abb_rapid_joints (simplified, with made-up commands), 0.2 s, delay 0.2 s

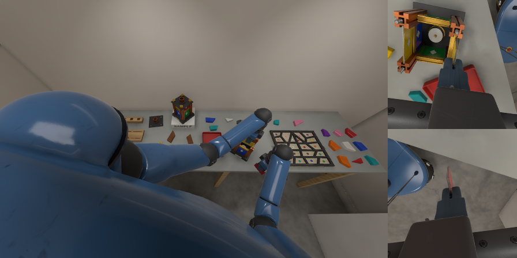R joints -5 10 99 0 -109 -54, 492 -182 135, 0 0 -100, 85 -53 0, 2. L joints -27 38 68 4 -104 -67, 584 -56 204, -1 -6 -100, -100 9 0, 2. Torso joints 777. Base. Camera 92 36 891, 48 28 -83, 51 -86 0
T_ROB_R: MoveAbsJ [-4.5,10.1,98.8,0.2,-108.9,-53.6], v10, fine, tool0;
T_ROB_R: g_MoveTo 1.9;
T_ROB_L: MoveAbsJ [-27.0,37.9,67.6,3.5,-104.3,-67.2], v10, fine, tool0;
T_ROB_L: g_MoveTo 1.9;
Set_torso [777.0];
Set_base [0.0,0.0,0.0];

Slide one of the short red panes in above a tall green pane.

T_ROB_R: g_MoveTo 0.0;
T_ROB_L: MoveAbsJ [-27.0,37.6,67.0,3.5,-103.4,-67.4], v20, fine, tool0;
T_ROB_L: g_MoveTo 0.0;
Set_base [0.0,-0.1,0.0];
